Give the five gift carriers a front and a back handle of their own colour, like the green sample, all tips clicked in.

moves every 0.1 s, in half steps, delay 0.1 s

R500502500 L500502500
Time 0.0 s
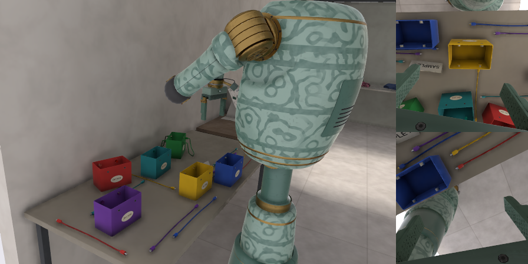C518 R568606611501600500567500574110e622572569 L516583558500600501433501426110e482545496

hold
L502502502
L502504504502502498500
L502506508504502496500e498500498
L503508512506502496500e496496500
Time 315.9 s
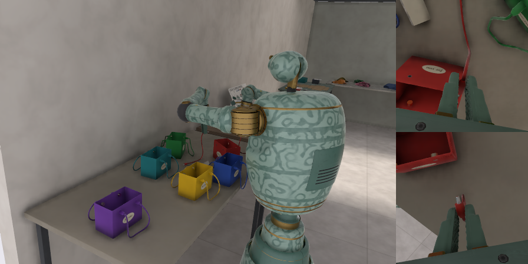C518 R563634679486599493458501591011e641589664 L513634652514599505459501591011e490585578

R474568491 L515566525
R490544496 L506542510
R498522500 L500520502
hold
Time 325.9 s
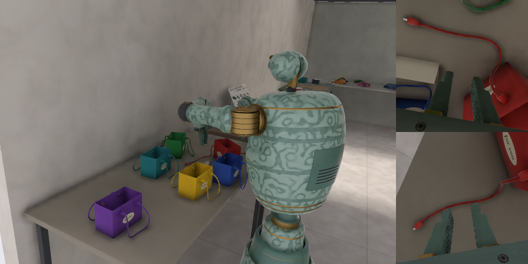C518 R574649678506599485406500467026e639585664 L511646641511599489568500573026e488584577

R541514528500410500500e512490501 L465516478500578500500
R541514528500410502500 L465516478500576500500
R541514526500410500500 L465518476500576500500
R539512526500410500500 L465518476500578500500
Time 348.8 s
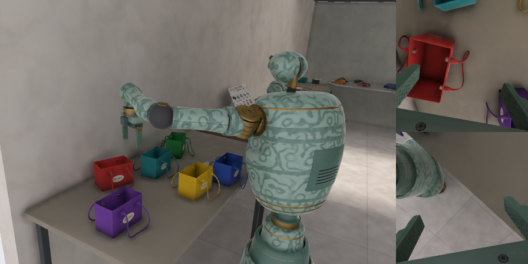C518 R592618642485599492455500590110e667585661 L430618561500600501565501424110e469569499

hold
hold
hold
hold
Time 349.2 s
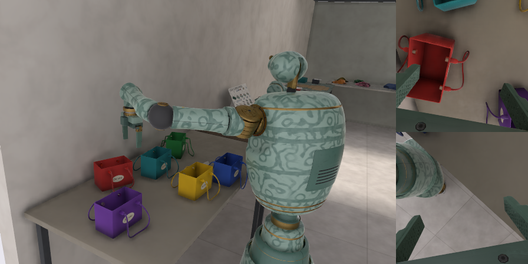C518 R592618642485599492455500590110e667585661 L430618561500600501565501424110e469569499

done
